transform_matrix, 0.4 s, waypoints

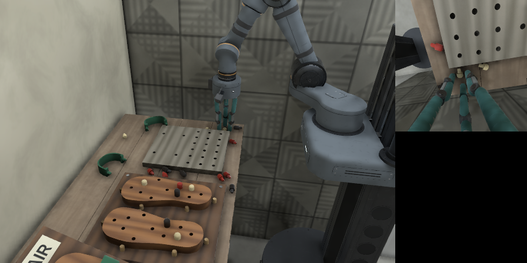R 422 -130 4, 0 0 -100, 85 53 0, 30. Camera 340 926 648, 15 -83 -54, -98 -17 0
matrix: -0.531 0.847 -0.004 0.422 0.847 0.531 -0.002 -0.130 0.000 -0.004 -1.000 0.004; gripper: 0.030

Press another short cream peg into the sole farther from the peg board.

matrix: -0.531 0.847 -0.004 0.422 0.847 0.531 -0.002 -0.130 0.000 -0.005 -1.000 0.004; gripper: 0.017
